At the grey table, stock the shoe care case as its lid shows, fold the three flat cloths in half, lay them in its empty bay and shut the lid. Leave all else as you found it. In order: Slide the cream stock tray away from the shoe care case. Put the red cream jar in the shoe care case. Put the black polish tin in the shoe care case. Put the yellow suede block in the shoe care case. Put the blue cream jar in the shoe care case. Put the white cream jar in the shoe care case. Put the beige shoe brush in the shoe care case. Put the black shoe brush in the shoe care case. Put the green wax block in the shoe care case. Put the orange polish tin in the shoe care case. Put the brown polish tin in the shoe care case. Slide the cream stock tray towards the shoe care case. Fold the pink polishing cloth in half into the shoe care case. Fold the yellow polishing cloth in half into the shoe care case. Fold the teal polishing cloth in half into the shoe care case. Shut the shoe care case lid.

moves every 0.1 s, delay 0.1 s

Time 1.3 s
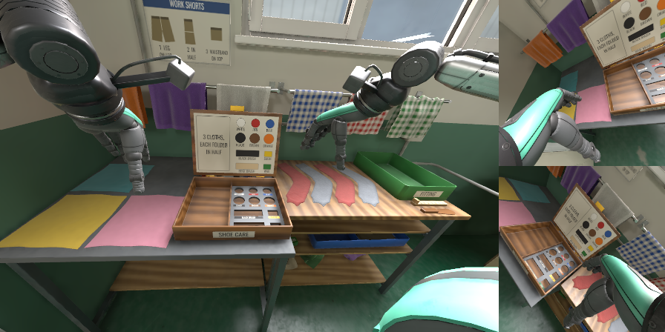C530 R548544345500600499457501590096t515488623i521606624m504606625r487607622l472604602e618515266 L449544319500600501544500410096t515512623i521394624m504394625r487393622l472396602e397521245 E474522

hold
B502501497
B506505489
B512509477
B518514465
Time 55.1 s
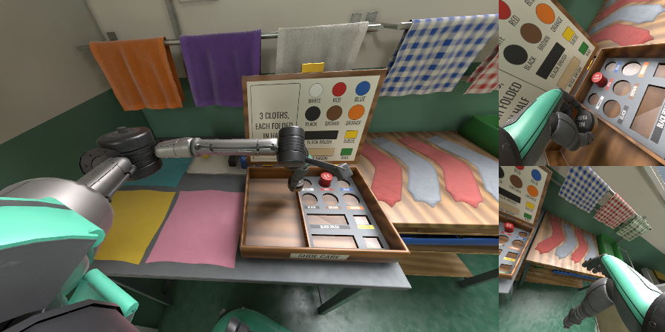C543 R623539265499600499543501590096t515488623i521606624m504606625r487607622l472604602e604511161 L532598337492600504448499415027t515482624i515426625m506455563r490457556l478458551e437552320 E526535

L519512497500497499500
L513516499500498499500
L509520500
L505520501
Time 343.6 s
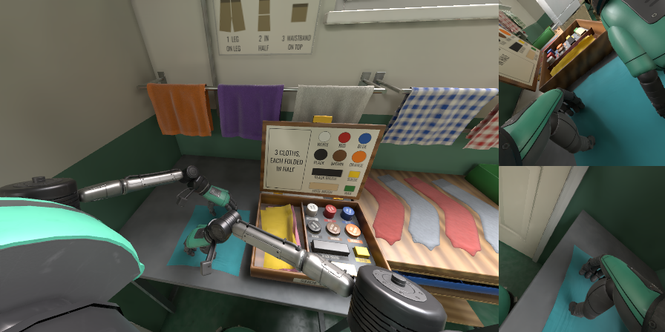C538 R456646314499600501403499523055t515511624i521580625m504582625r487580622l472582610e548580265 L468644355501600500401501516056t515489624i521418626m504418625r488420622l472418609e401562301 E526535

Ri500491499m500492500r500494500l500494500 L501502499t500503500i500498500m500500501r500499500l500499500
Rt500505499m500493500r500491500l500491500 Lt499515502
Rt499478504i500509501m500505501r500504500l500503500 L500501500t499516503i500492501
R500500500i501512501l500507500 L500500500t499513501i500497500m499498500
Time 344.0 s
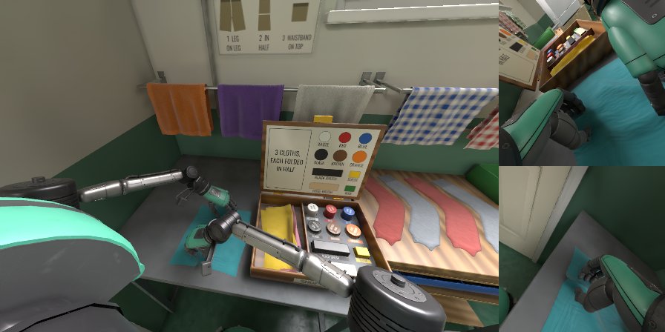C538 R456646314498600501403498523019t516537620i521570624m504573624r487574622l472575610e548580264 L468644354502600500401502516039t516476623i521423625m504421625r488420622l472419609e401562301 E526535

Rt499481503i501514501m500509501 L499500500t499512501
Rt499487501i500506500m500504500 Lt500511501i500501500
R501501500t499489501i500499500m500501500 Lt500507500m500501500
Rt499489501m500499500
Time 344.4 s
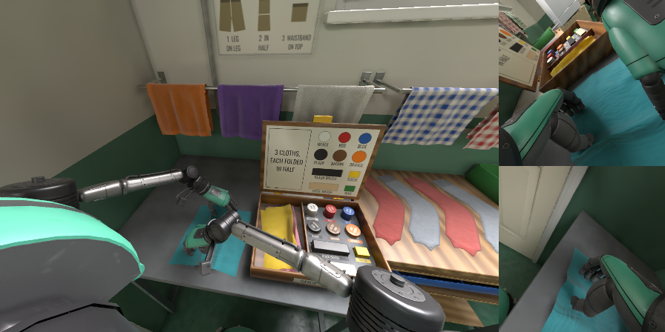C538 R456646314498600501403498523048t515519624i521583625m504581625r487580622l472582610e548580264 L469644354502600500401502516051t515486624i521420625m504420625r488420622l472418609e401562301 E526535

Ri500497500
Rt500499500i500498500m500498500r500497500l500499500 Lt501500500i500503500m500503500r500503500l500502500
R501502500t501504500i500498500m500499500r500495500l500495500 Lt501497500i500501500m500501500r500506500l500505500
R501503500t501515498i500493500m500497500 Lt501488499i500505499m500503499r500506500l500506500
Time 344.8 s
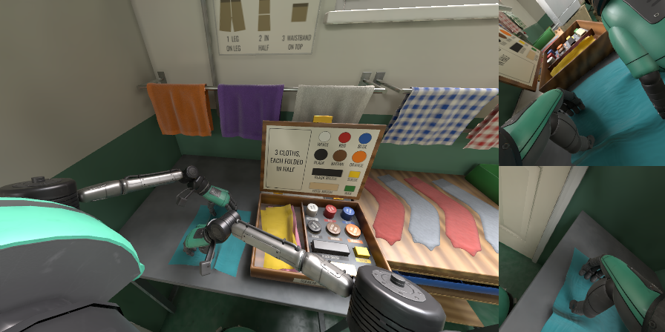C538 R456646314498600501403498523052t515513625i521580625m504580625r487580622l472582610e548580264 L468644354502600500401502516053t515489624i521421625m504421625r488420622l472418609e401561301 E526535

Rt502525495i500488499m500494499r500497500 Lt500495500i500501500m500501500r500501500l500501500
Rt502528494i499487498m500493499r500498500l501498500 L501501500t501491500i500505500m500503500r500503500l500503500
Rt502522495m500493499r500495500l501495500 L501502501t500501501i500499501m500500501r500498500l500497500
R500502500t499485503i500505501m500501501r500501500l500501500 L500502500i500499500
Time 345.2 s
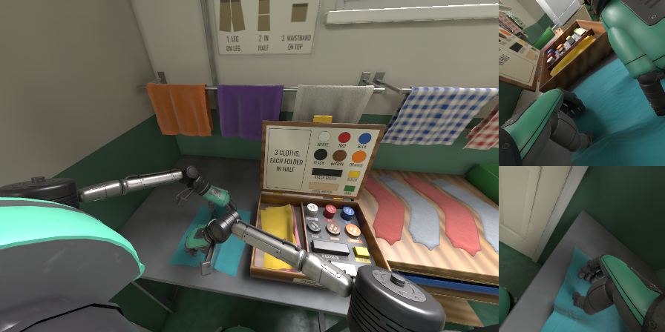C538 R456646314499600501403499523024t516533621i521571625m504574625r487575622l472577610e548580264 L468644354502600500401502516044t515483624i521424625m504424625r488425622l472423609e400562301 E526535

Rt498477505i501511502m500505501r500504500l500503500 Lt499501500m500499500
R500500500i501513502m500506501r500505500 L500500501500500500500
Rt499487502i501511501m500506501 Lt499501500
Rt500489501i501507500m500501500 L500500501t499501500
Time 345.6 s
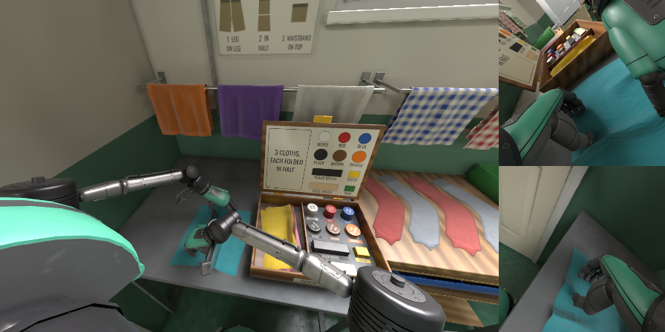C538 R455646314498600501403498523037t515524624i521576626m504576625r487577622l472578610e548580264 L468644354501600500401501516044t515483624i521423625m504423625r488423622l472420609e400562301 E526535

Rt500489501
Rt500489501i500501500 Lt499501500
Rt500489501i499496500m500499500
Rt500497500m500497500r500497500l500498500 Lt500499500r500503500l500504500
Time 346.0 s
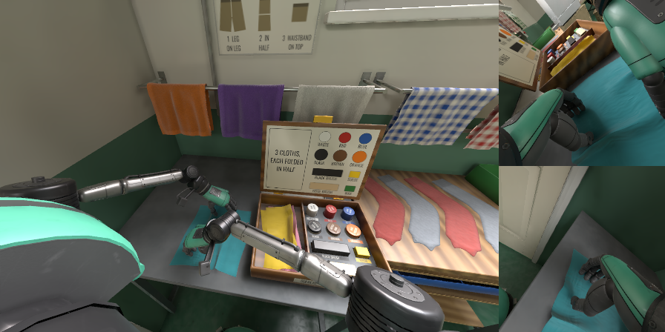C538 R455646314498600501403498523046t515519624i522582626m504578625r487577622l473579610e548580264 L468644354502600500401502516044t515483624i521423625m504423625r488423622l472420609e401561301 E526535

Rt499500500i500495500 L501502500t500493499i500503500m500502500r500505500l500506500
R502503500t500502500i500498500m500499500r500496500l500497500 Lt500498500i500501500r500501500l500502500
Rt501512498i500494499m500497499r500496500l500496500 Lt500494500i500502500r500503500l501503500
Rt502522495i499489498m500495499 L501503500t501484497i500507499m500504499r500503500l501502500
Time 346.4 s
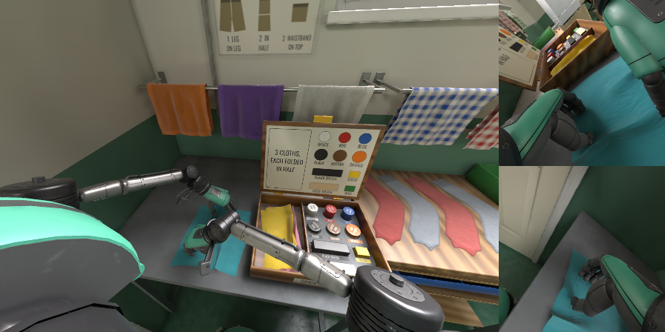C538 R455646314499600501403499523042t515519624i521577626m504575625r487575622l472577610e548580264 L468644355501600500401501516042t515482624i521425625m504425625r488427622l472425609e401562301 E526535

R501503501t502524495i500488498m500494499 Lt500496500i500502500m500501500r500501500l500501500
Rt502522494i500489498m500494499r500497500l500497500 Lt500489498i500504499m500503499r500503500l500503500
Rt500508498m500495499r500495500l500495500 Lt499500500i500499500m500500501r500500499l500501500
R502502500t499497502i500495500m500496500r500494500l500494500 L501502500t500491499i500504500m500502500r500504500l500503500
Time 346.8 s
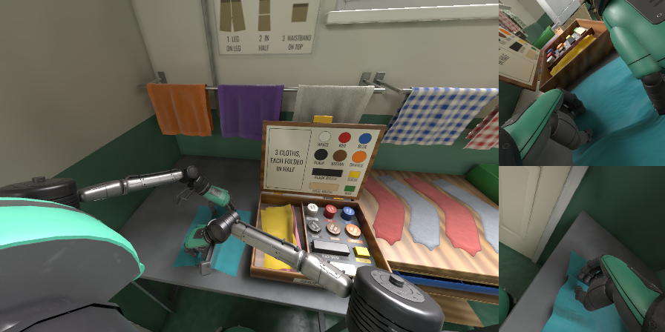C538 R455646314498600501403498523013t517542619i521569624m504569624r487571622l472573610e548580264 L468644355501600500401501516034t516477624i521428625m504427625r488428622l472426609e401562301 E526535

R502503500t499492504i500498501r500495500l500495500 Lt499503501i500499501m500500501r500498500l500498500
Rt499491504i500500501r500496500l500496500 Lt499502501
Rt499494502m500499501r500497500l500496499 Ll500497500
Rt499496501m500500501l500498500 L500503500t500497500i500502500m500501500r500504500l500504500
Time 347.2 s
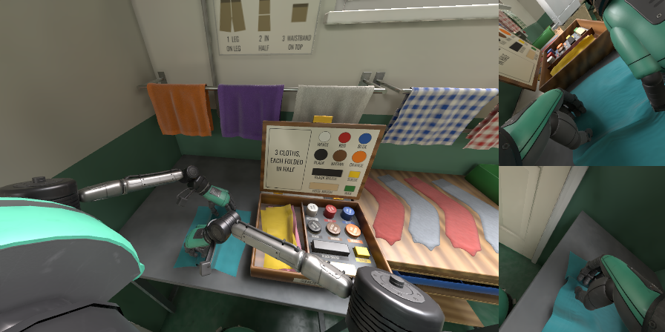C538 R455646314498600501403498524013t516538622i521566625m504565624r487565622l472567610e548580264 L468644355501600500401501516034t516478624i521429625m504428626r488429622l472427609e401562301 E526535

Rt500493501i500501500m500502501r500502500l500502500 Lt500487498i500507499m500504499r500506500l500506500
Rt499490502i500503501m500504501r500506500l500507500 Lt501478494i500511497m500506498
Rt499488502i500504501m500505501r500507500l500507500 Lt499499500i500499500m500501500r500498500l500498500
R502503500t499487502 Lt499506501
